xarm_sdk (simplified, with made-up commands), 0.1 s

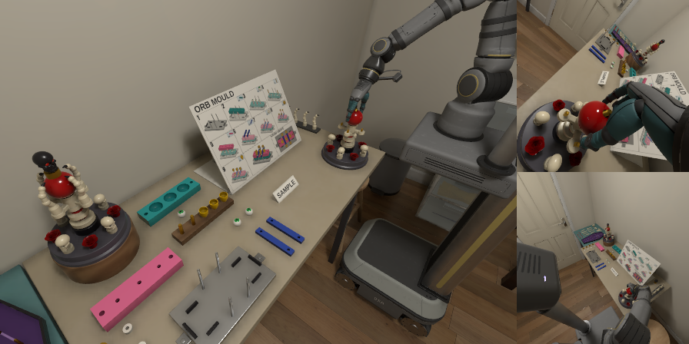R 355 193 975, -2 -1 -100, 18 98 -2, 45, tips 12 0 105, 12 79 106, 6 36 56. Base. Camera 83 1041 1400, 49 -59 -64, -77 -64 0
arm.set_servo_cartesian([355.0, 192.5, 975.0, -179.0, -1.0, 169.7])
arm.set_gripper_position(469)
arm.move_thumb(12.1, 0.3, 104.8)
arm.move_index(12.5, 78.6, 105.5)
arm.move_middle(5.6, 36.3, 56.1)
base.move(0.0, 0.0, 0.0)

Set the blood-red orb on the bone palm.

arm.set_servo_cartesian([353.8, 192.6, 979.6, -178.9, -1.0, 169.7])
arm.set_gripper_position(480)
arm.move_thumb(12.3, -0.5, 104.7)
arm.move_index(12.6, 79.4, 105.4)
arm.move_middle(5.6, 36.3, 63.1)
base.move(0.1, -0.1, 0.0)
